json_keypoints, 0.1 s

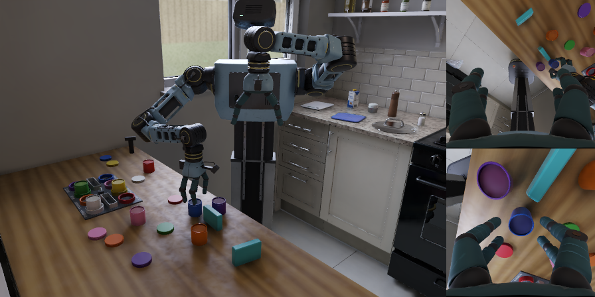R 405 -190 76, 0 0 -100, 96 -28 0, 60, tips 19 -38 131, 19 38 131, -19 37 131, -19 -38 131. L 485 19 379, 0 0 -100, 0 -100 0, 112, tips 19 66 131, 19 -66 131, -19 -66 131, -19 66 131. Base. Camera 1446 32 648, -93 -11 -35, -11 99 0
{"right": {"points": [405.3, -189.7, 195.6, 366.7, -179.2, 75.7, 443.4, -201.2, 75.6], "thumb": [18.6, -38.0, 130.7], "index": [18.6, 38.0, 131.2], "middle": [-18.6, 37.4, 131.1], "ring": [-18.6, -38.2, 131.1]}, "left": {"points": [484.9, 18.6, 499.1, 484.7, -47.0, 378.9, 484.6, 84.7, 379.2], "thumb": [18.6, 66.1, 131.0], "index": [18.6, -66.1, 131.0], "middle": [-18.6, -66.1, 131.0], "ring": [-18.6, 66.1, 131.0]}, "base": [0.0, 0.0, 0.000]}

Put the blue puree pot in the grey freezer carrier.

{"right": {"points": [405.0, -189.8, 186.0, 369.4, -180.0, 66.0, 440.4, -200.4, 66.0], "thumb": [18.6, -33.0, 130.7], "index": [18.6, 33.0, 131.2], "middle": [-18.6, 32.4, 131.1], "ring": [-18.6, -33.2, 131.1]}, "left": {"points": [484.7, 18.6, 499.1, 484.5, -47.0, 379.0, 484.5, 84.7, 379.2]}, "base": [0.1, -0.1, 0.000]}
